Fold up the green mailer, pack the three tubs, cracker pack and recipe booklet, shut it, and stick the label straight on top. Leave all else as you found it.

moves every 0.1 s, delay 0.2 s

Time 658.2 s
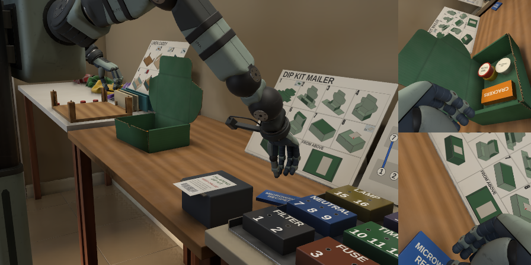C515 R550583477500600500563500578009t513529604i518549606m503553605r489557602e490482453 L423555636513599496406514530020t513477604i517445605m503444606r489444602e327492644

Rt500505500i500495499m500495500r500495500
Rt500496500i500506500m500501500r500498500
Rt500491500i500510500m500506500r500503500
Rt500488500i500510499m500510500r500508500
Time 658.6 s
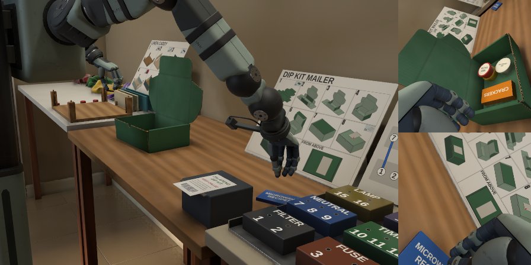C515 R550583477500600500563500578000t513533605i518543606m503547605r489551602e490482453 L423555636513599496406514530020t513477604i517445605m503444606r489444602e327492644

Rt500487500i500513500m500512500r500511500
Rt500488500i500513500m500512500r500511500
Rt500488500i500514500m500512500r500510500
Rt500488500i500513500m500511500r500511500
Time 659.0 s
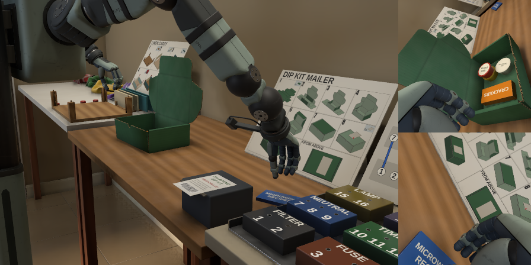C515 R550583477500600500563500578024t513521605i518556605m503558605r489559602e490482453 L423555636513599496406514530020t513477604i517445605m503444606r489444602e327492644

Rt500488500i500512500m500511500r500512500
Rt500488500i500512500m500511500r500512500
Rt500488500i500511500m500512500r500512500
Rt500490500i500509500m500510500r500510500
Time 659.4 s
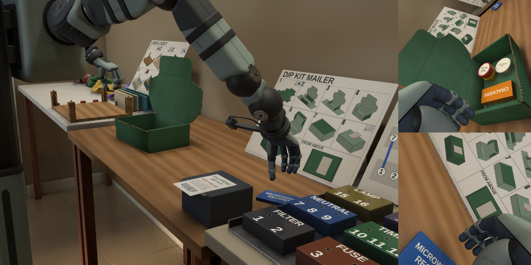C515 R550583477500600500563500578053t512507605i518572606m503572605r489573602e490482453 L423555636513599496406514530020t513477604i517445605m503444606r489444602e327492644

hold
hold
hold
hold
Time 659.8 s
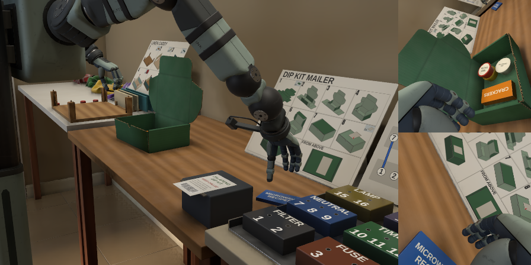C515 R550583477500600500563500578076t512495605i518583606m503583606r489584602e490482453 L423555636513599496406514530020t513477604i517445605m503444606r489444602e327492644

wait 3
R499502501500498500500
R501509502500496500500
R502515502500494500500
R503517502500493500500
R502517502500494500500
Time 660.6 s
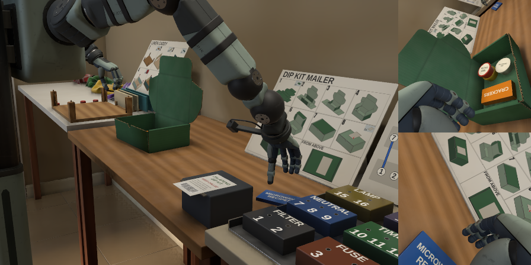C515 R551585478500600500560500580076t512495605i518583606m503584606r489584602e491484453 L422555636513599496406514530020t513477604i517445605m503444606r489444602e327492644

R501518501
R500518500
R499517500
R499515500
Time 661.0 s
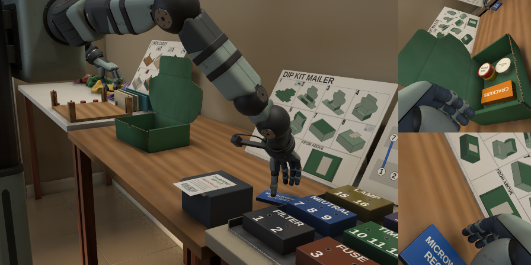C515 R552593478500600500554500584076t512495605i518583606m503584606r489584602e493492454 L423555636513599496406514530020t513477604i517445605m503444606r489444602e327492644

R499511500500500499500
R499508500
Rm500501500
hold
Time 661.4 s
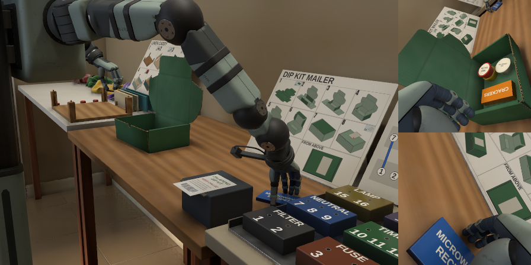C515 R552598479501600501554499584076t512495605i518583606m503583605r489584602e495498456 L422555636513599496406514530020t513477604i517445605m503444606r489444602e327492644

Rt501500500
R498504499t501501500m500502501
Rt500502500i500498500m500496501r500497500
R498503499t500505500i500496500m500494501r500496500
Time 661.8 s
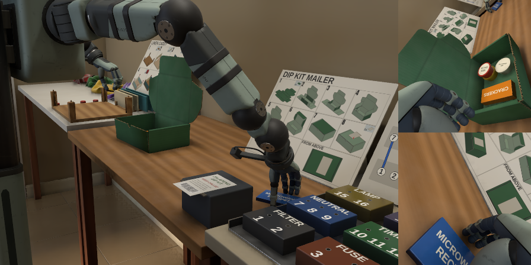C515 R552599479501600501554499584076t512494604i518583606m503582605r489584602e495499456 L422555636513599496406514530020t513477604i517445605m503444606r489444602e327493644

R498502499t500506500r500496500
Ri500496499r500495500
Rt500506500i500496499m500494500r500495500
Rt500507501i500496500
Rt500507500i500494500r500495500
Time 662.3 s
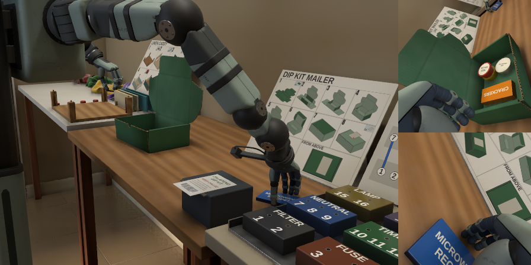C515 R552599479501600501554499584070t512497604i518578605m503580605r489579602e495498456 L422555636513599496406514530020t513477604i517445605m503444606r489444602e327493644

Rt501507500i500493500m500494500r500495500
Ri500494500r500495500
Rt501507500i500494500m500495500r500495500
Rt500507501i500494501m500495501r500495500
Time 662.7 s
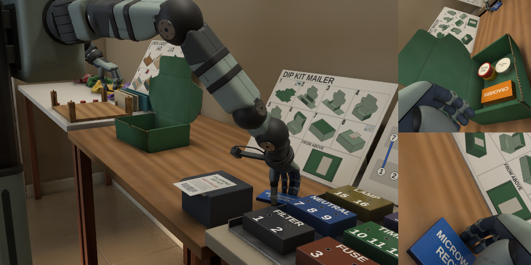C515 R552598479501600500554499584061t512500604i518572605m503575605r489573602e495498456 L422555636513599496406514530020t513477604i517445605m503444606r489444602e327492644

Rt500507500i500494500m500495500r500495500
Rt500503500m500495500r500500499
Rt500502500i500501500m500495500r500501500
Rt500504500i500499500m500500501r500499500
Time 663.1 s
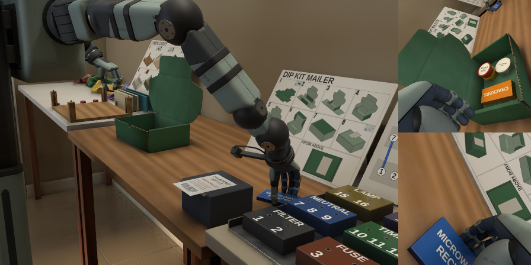C515 R552598479501600501554499584056t512502604i517570605m503570605r489569602e495498456 L422555636513599496406514530020t513477604i517445605m503444606r489444602e327492644

Rt500511501i500496500m500498500r500499500
R497502498t501519500i500491500m500496500r500498500
R497498498t501524498i500487499m500494499r500497500
R498495498
R499491499m500493499
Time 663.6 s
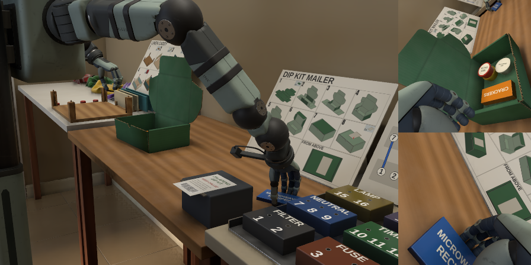C515 R552598479501600500554499584054t512503604i518570605m503570605r489570602e495498456 L422555636513599496406514530020t513477604i517445605m503444606r489444602e327492644

R499485500t501521498e495492492
R498477500
R498472501
R498470501
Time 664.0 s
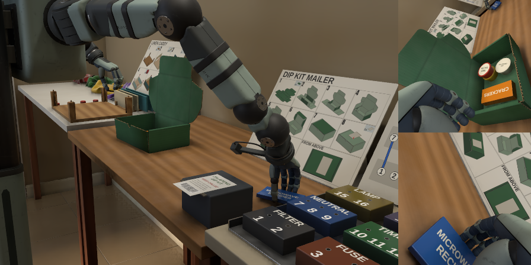C515 R552595478500600500554500584053t513505604i518570606m503570605r489569602e493495454 L423555636513599496406514530020t513477604i517445605m503444606r489444602e327492644

R499474500
R499486500
hold
R499499499
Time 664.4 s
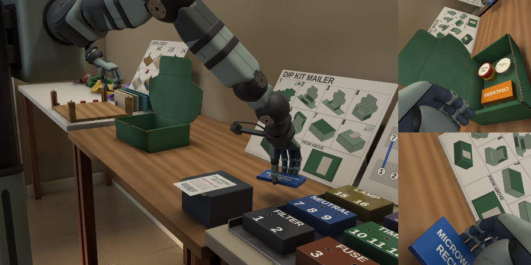C515 R552584479500600500554500584053t513505604i518570606m503570605r489569602e490487451 L422555636513599496406514530020t513477604i517445605m503444606r489444602e327492644

hold
hold
R496478505500499500500
R491460512500498500500
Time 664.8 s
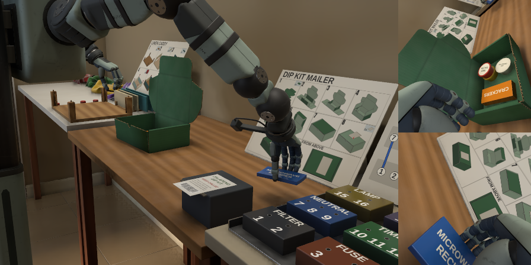C515 R552583478500600500554500584053t513505604i518570606m503570605r489569602e490486451 L423555636513599496406514530020t513477604i517445605m503444606r489444602e327492644

R482464525500494499500e498459515
R472482538500490500500e505468523
R468494545500489501500e507476524
R468497546500489500500e505483519 L500500500
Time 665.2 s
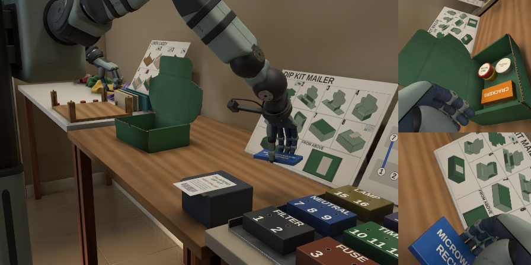C515 R548572484501600500551499586053t513505604i518570606m503570605r489569602e489474454 L423555636513599496406514530020t513477604i517445605m503444606r489444602e327492644

R468497545500488500500t499521498r501496500e503487516
R467496546500488500500
R467497545500489500500
R467497545500489500500
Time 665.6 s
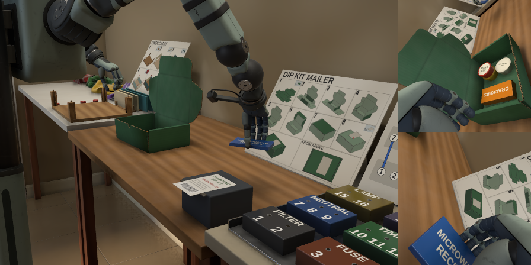C515 R535570503500600500536500593053t513505604i518570606m503570605r489569602e491465463 L423555636513599496406514530020t513477604i517445605m503444606r489444602e327492644

R468497546500489500500
R468497546500488500500
R467497546501488500500
R467497546501489500500e508499527
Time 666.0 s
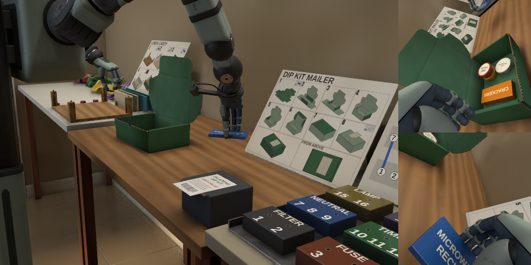C515 R522569523501600499520500598053t512505604i518570606m503570605r490569603e494461472 L423555636513599496406514530020t513477604i517445605m503444606r489444602e327492644

R467498546500489500500e508500530
R468498545500489500500e507499536
R468499545500489501500
R468500546501489501500
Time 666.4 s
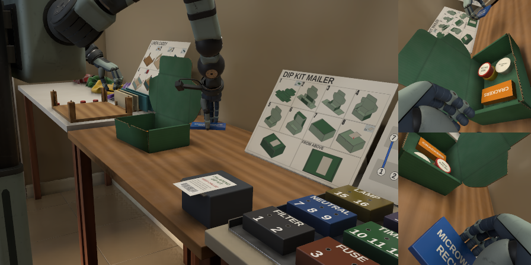C515 R508568543501600500503500600053t512505604i518570606m503570605r490569603e497460484 L423555636513599496406514530020t513477604i517445605m503444606r489444602e327492644

R468502545501489500500
R467502545501489500500
R468502544500489500500
R468502544500489500500
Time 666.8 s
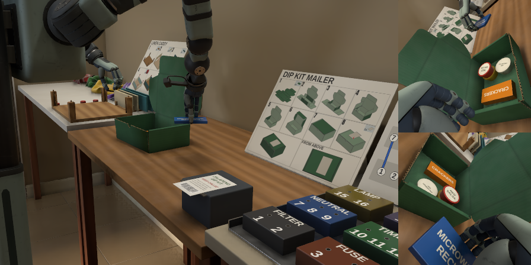C515 R495569562500600500487500599053t512505604i518570606m503570605r490569603e499460502 L423555636513599496406514530020t513477604i517445605m503444606r489444602e327492644

R468502544501489500500
R467502545501489500500
R468502545501489500500
R468502545500489500500
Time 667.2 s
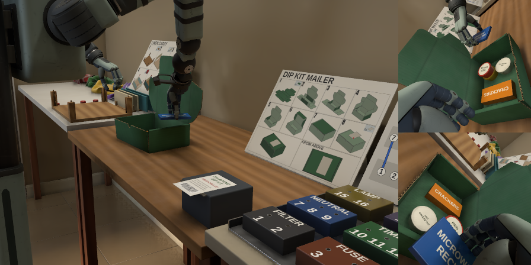C515 R482570582500600500471500596053t512505604i518570606m503570605r490569603e496462522 L422555637513599496406514530020t513477604i517445605m503444606r489444602e327492644

R468502544500488500500
R468502544501489500500
R468502544501489500500e483519532
R470502541501490500500e485522528
